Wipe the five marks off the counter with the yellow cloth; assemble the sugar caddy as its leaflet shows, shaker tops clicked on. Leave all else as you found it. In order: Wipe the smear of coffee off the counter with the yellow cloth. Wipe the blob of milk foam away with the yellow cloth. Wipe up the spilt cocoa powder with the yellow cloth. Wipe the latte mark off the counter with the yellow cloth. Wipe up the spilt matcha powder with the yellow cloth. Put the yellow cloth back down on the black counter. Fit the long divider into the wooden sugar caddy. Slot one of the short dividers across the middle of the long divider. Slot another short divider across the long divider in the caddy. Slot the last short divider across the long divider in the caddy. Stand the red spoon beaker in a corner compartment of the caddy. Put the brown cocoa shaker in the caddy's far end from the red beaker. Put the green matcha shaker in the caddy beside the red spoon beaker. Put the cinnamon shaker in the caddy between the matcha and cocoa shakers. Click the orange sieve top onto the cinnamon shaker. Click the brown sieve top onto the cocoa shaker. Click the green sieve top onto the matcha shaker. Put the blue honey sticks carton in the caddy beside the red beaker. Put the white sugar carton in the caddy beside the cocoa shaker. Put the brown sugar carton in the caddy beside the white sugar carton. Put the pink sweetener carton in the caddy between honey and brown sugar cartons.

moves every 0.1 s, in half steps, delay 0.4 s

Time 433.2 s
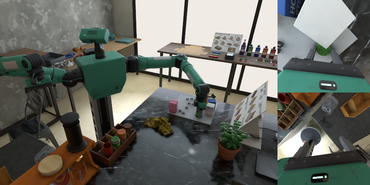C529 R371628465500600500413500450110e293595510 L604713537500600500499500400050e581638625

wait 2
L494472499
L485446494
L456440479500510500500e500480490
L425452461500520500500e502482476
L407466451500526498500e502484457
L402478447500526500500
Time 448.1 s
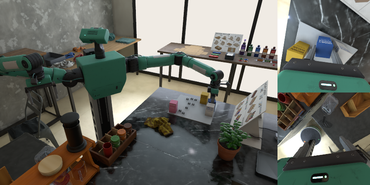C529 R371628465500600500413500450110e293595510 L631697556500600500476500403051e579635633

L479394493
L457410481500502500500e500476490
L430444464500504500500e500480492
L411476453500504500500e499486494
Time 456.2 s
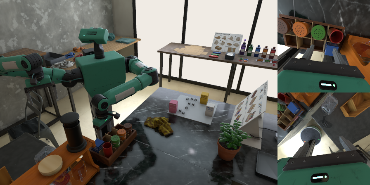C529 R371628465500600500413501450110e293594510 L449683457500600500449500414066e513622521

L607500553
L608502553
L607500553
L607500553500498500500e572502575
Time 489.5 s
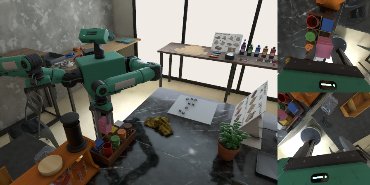C529 R371629464500600500413500450110e293595510 L445668465500600501414500550051e517616524

L503514503
L507534506
L507554506
L503568503
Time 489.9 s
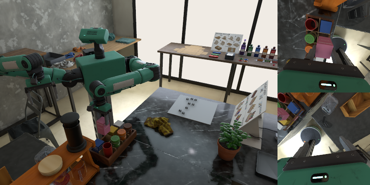C529 R371628465500600500413500450110e293594510 L444668464500600500414500552051e516616523

L501574502
L501574502
L501564504
L501550502
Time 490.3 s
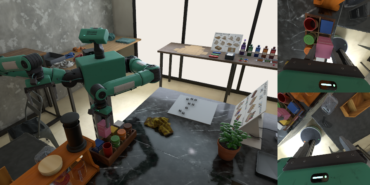C529 R371628465500600500413500450110e293595510 L444675464500600500414500552051e517620523

L501536502
L501526502
L501514504
hold
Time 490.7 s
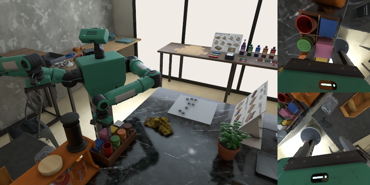C529 R371628464500600500413500450110e293595510 L445690464500600500414500552051e517628522

hold
hold
hold
L501496502
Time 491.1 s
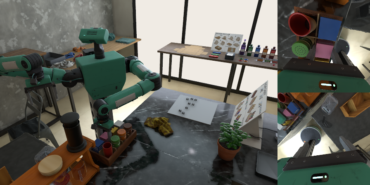C529 R371628465500600500413500450110e293595510 L445697464500600500414500552051e517632522

hold
L503496503
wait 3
L499498504500500500507
hold
hold
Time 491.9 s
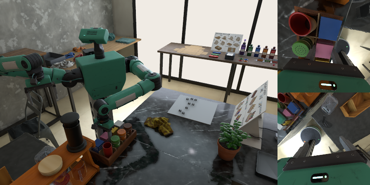C529 R371628465500600500413500450110e293595510 L445696464500600500414500552051e518631522

L501498502
L501484502
L501462502e492474498
L502436509
L503416515
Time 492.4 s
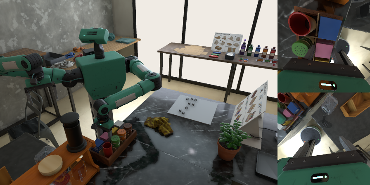C529 R371628465500600500413500450110e293595510 L445696464500600500414500552058e518631522

L506408532
L514414553
L519428573
L522438579
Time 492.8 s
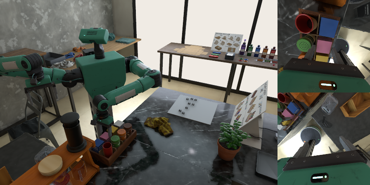C529 R371628464500600500413500450110e293595510 L445688465500600500414500552058e518627522

L519448575
L514460561
L509476539502502499500
L503488519
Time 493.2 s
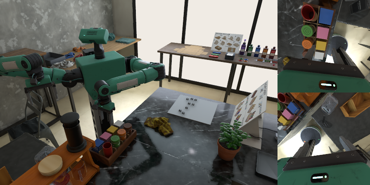C529 R371628465500600500413500450110e293595510 L448671476499600500414500552058e524617527

hold
hold
hold
hold
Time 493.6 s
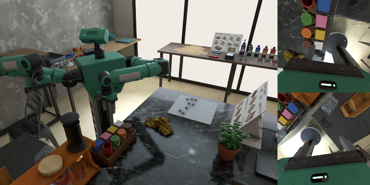C529 R371628465500600500413500450110e293595510 L450664486500600500415500552058e531612532

hold
L501500504
hold
hold
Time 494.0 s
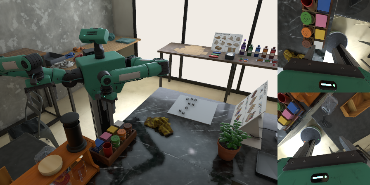C529 R371628465500600500413500450110e293595510 L450664486500600501415500552058e531612532

hold
hold
hold
hold
hold
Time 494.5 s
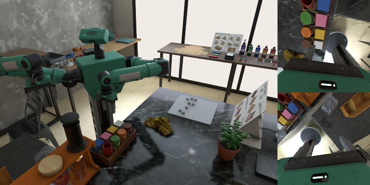C529 R371628465500600500413500450110e293595510 L450664486500600501415500552058e531612532

hold
hold
hold
hold
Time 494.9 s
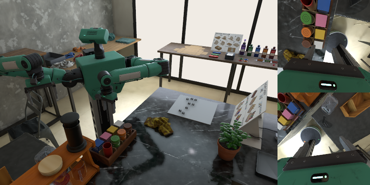C529 R371628465500600500413500450110e293595510 L450664486500600501415500552058e531612532

hold
hold
hold
hold
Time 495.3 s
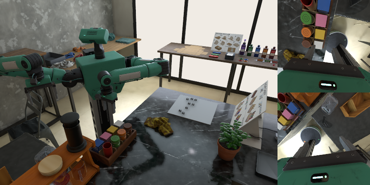C529 R371628465500600500413500450110e293595510 L450664486500600501415500552058e531612532

done
